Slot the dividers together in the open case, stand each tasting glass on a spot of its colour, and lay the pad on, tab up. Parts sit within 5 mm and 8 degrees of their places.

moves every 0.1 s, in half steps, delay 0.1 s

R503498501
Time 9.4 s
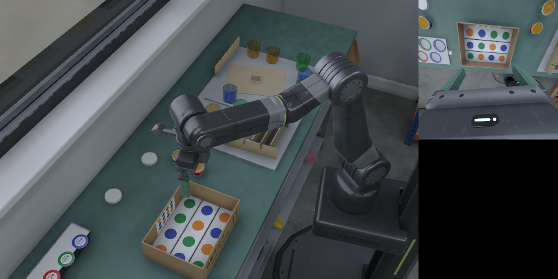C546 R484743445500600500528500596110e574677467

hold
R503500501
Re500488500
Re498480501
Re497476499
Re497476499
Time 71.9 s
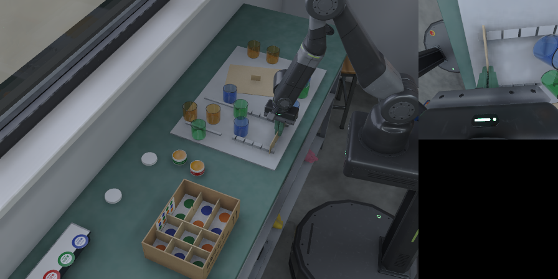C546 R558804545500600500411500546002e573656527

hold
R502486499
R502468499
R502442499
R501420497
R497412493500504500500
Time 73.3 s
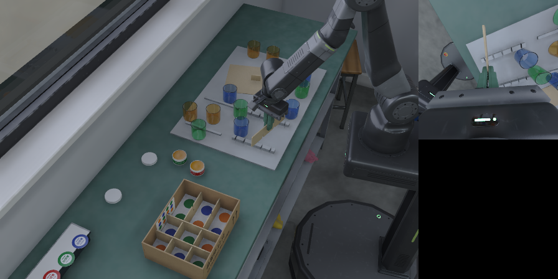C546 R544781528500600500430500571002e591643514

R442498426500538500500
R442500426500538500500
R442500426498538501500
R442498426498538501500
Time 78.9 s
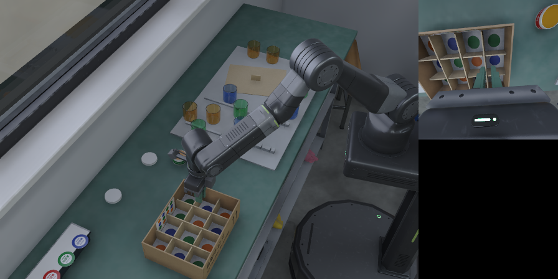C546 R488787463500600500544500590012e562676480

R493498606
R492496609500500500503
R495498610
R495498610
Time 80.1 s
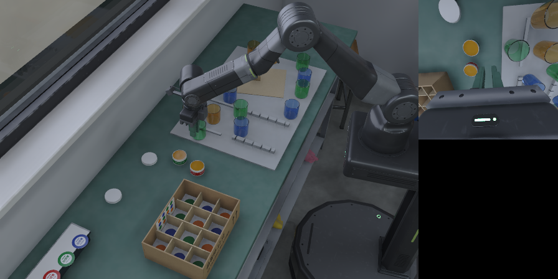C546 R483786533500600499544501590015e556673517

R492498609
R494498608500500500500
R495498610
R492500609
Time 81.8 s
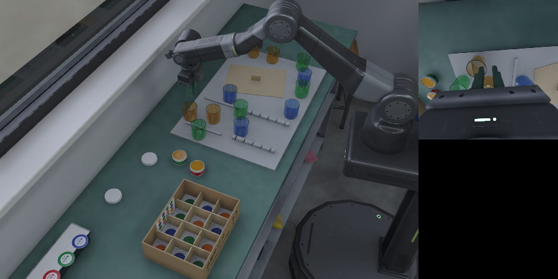C546 R479789583500600500544500590018e551686545

hold
hold
R507502495
R509504490
R508502488
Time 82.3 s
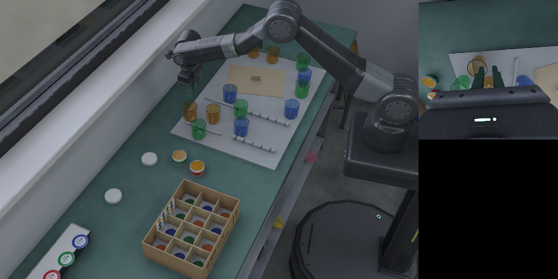C546 R479789582500600500544500590018e551686544

R506502489
R506508493
R504514499
R502524499
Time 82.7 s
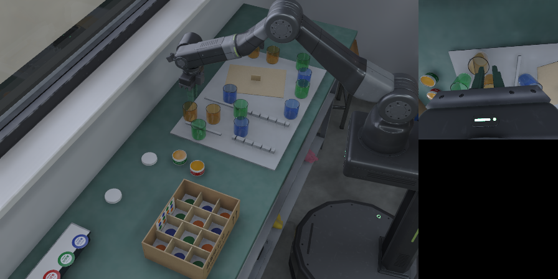C546 R480791580500600500544500590018e551685543

R502532499
R502528499
R500518500
R502508499
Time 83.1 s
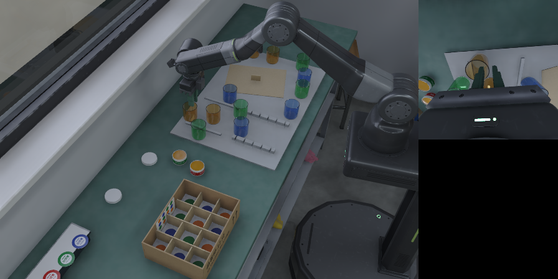C546 R480797580500600500544500590018e550688544

hold
R502498499
R502498499500500500482
R502498499
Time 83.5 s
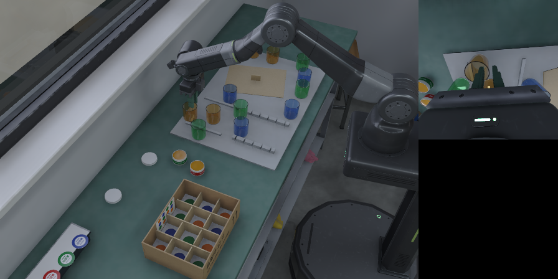C546 R480798580500600500544500590018e549689544

hold
hold
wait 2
R502486499
R502470499
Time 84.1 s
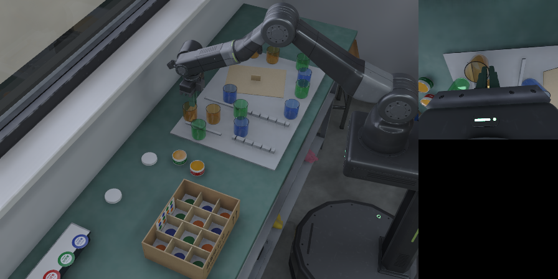C546 R480798580500600500544500590005e549689544

R502444499
R502422495
R505414476
R507420454
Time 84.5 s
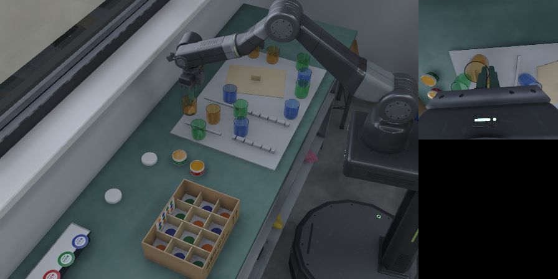C546 R480787580500600500544500590005e552683543

R509444427
R512468407
R512486396
R513494393
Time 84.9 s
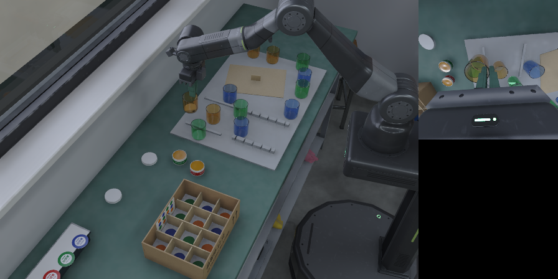C546 R482775565500600500544500590005e558673534

R516498394
R514498395
R514498395498500501500
R514498395
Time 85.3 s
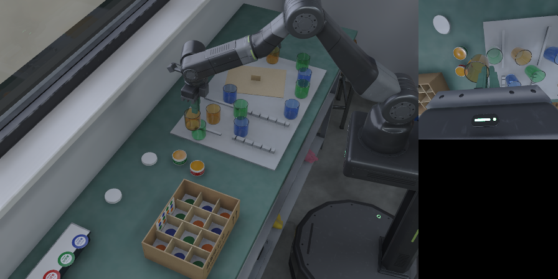C546 R484775542500600500544500590005e561667522

R516498394
R516498394
R514498395
R514498395
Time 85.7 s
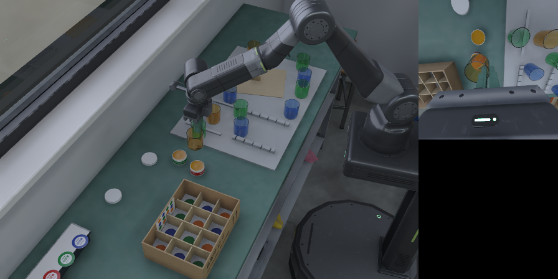C546 R487775519500600500544500590005e564664510

R514498395
R514498397
R514498397498500501500
R514498395
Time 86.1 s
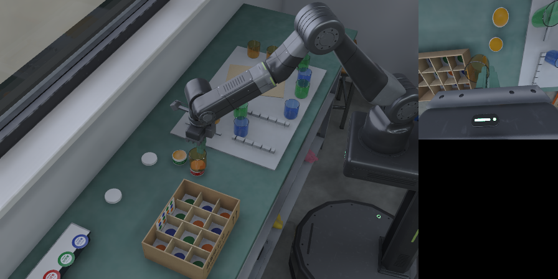C546 R489775496500600500544500590005e566664499

R514498395
R514498397
R514498397
R514496397
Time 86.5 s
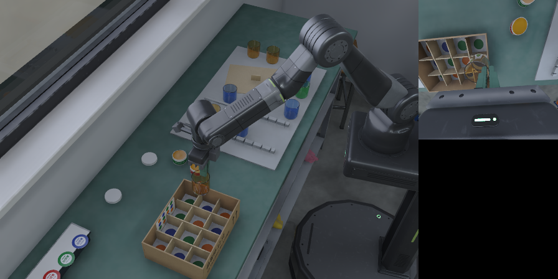C546 R492775473500600500544500590005e568665487

R516496396
R514498397
R513500404
R512502418498500501500
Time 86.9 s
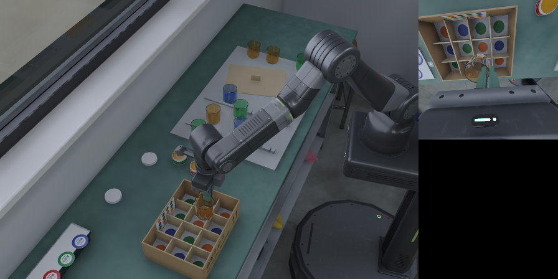C546 R494775450500600500544500590005e570669476

R509506442
R506508467
R504506488
hold
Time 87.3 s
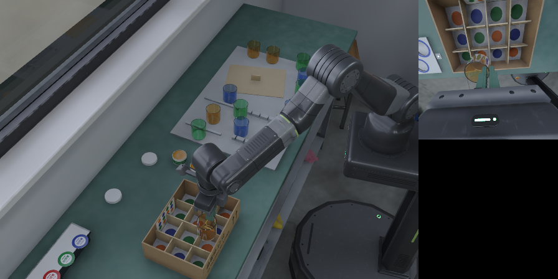C546 R496776436500600499544501590005e571673469

hold
hold
hold
R503496503
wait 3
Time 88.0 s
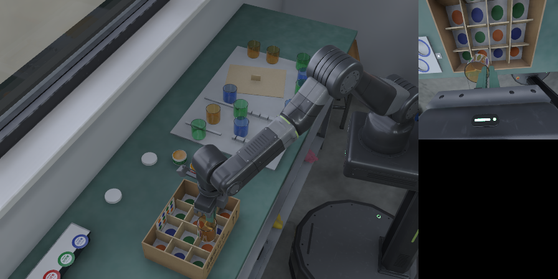C546 R496777436499600499544501590005e571673469

R501506504
R503518503
R503534501
R503546501
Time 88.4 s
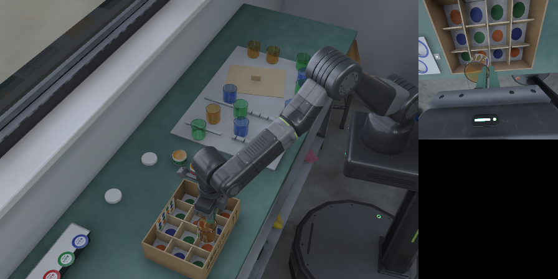C546 R496780436499600499544501590005e571674469

R503552501
R503550501
R503544501
R503534501
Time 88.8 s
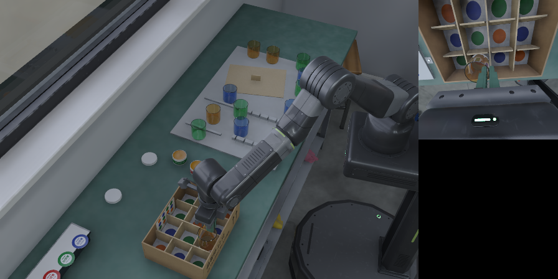C546 R496791436500600499544501590005e568679466

R503524501
R501516502
R501508502
hold
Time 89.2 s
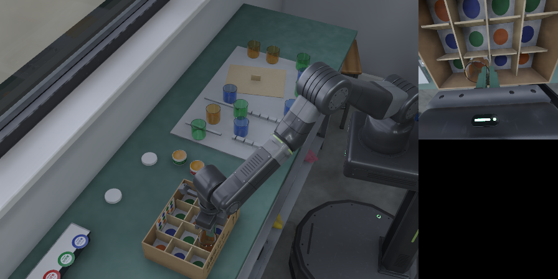C546 R496797436500600499544501590005e566683465

hold
R503498501500500500510
R503498501500500500507
hold
hold
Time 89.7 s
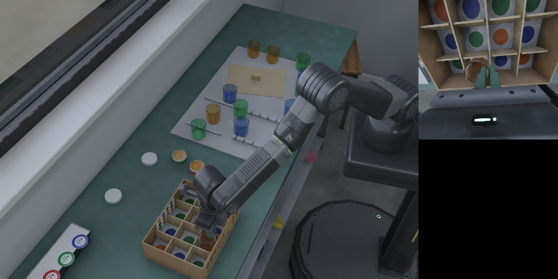C546 R496797436500600499544501590015e566683465

hold
hold
R503484501
R503470503
R506454509
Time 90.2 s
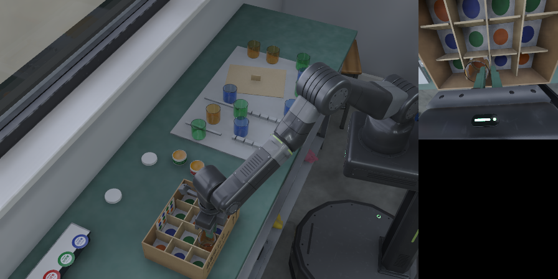C546 R496796436500600499544501590012e566682465

R511448517
R523462540
R536482563
R546492581
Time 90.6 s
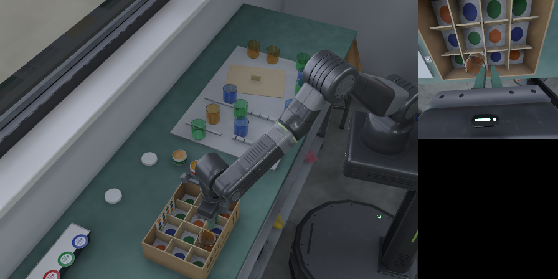C546 R498787440499600499544501590012e569675469

R552496591
R552498597
R552498596
R553498595
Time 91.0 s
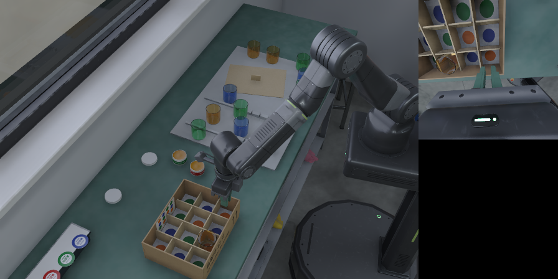C546 R509786459499600499544502590012e574664479

R553498595
R553498595
R553498595502500499503
R552498597
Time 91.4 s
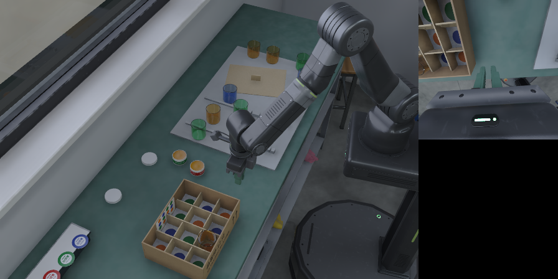C546 R520786480499600499544502590012e579656489

R552498597
R553498595
R553498595
R553500595
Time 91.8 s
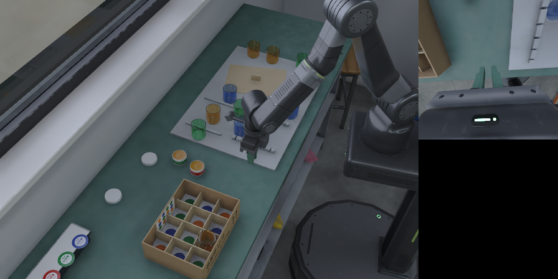C546 R531786501500600499544501590015e583650500

R552500596
R552498596
R553498595
R553498595
